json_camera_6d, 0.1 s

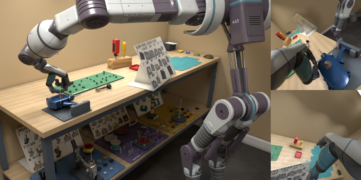R 165 -631 1653, -3 93 37, -43 -35 83, 119, tips 21 -14 152, 30 130 154, 6 130 155. L -397 15 1344, 2 94 34, -76 23 -60, 0, tips 24 -45 133, 27 -68 136, 9 -55 80. Base. Camera 584, 3 -93 -37
{"right": {"position": [0.165, -0.631, 1.653], "rotation": [-0.900, 0.133, -0.415, -0.435, -0.347, 0.831], "gripper": 0.119, "thumb": [0.021, -0.014, 0.152], "index": [0.030, 0.130, 0.154], "middle": [0.006, 0.130, 0.155]}, "left": {"position": [-0.397, 0.015, 1.344], "rotation": [0.646, 0.242, -0.724, -0.763, 0.235, -0.602], "gripper": 0.000, "thumb": [0.024, -0.045, 0.133], "index": [0.027, -0.068, 0.136], "middle": [0.009, -0.055, 0.080]}, "base": [0.000, 0.000, 0.000]}

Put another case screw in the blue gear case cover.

{"right": {"position": [0.165, -0.631, 1.653], "rotation": [-0.900, 0.133, -0.415, -0.435, -0.347, 0.831], "gripper": 0.119, "thumb": [0.021, -0.014, 0.152], "index": [0.030, 0.130, 0.154], "middle": [0.006, 0.130, 0.155]}, "left": {"position": [-0.397, 0.015, 1.344], "rotation": [0.646, 0.243, -0.724, -0.763, 0.235, -0.602], "gripper": 0.000, "thumb": [0.024, -0.042, 0.133], "index": [0.026, -0.072, 0.136], "middle": [0.009, -0.056, 0.080]}, "base": [0.000, 0.000, 0.000]}
